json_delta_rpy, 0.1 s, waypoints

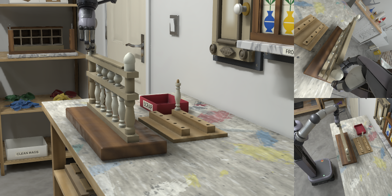R 514 37 243, 11 29 -95, -34 -89 -31, 42, tips 12 12 104, 20 67 105, 5 66 105, -9 34 56. Base. Camera 166 -1393 364, 34 92 -20, 94 -35 0

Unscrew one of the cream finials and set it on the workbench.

{"arm": {"position": {"x": 0.1, "y": -0.1, "z": -5.1}, "rotation": {"roll": 0.2, "pitch": -0.2, "yaw": 0.8}, "thumb": {"thumb_x": -0.1, "thumb_y": 0.1, "thumb_z": 0.0}, "index": {"index_x": 0.0, "index_y": -0.2, "index_z": 0.0}, "middle": {"middle_x": 0.0, "middle_y": -0.1, "middle_z": 0.0}, "ring": {"ring_x": 0.0, "ring_y": 0.0, "ring_z": -0.5}}, "base": {"forward": 0.1, "left": -0.6, "turn_left": 0.0}}
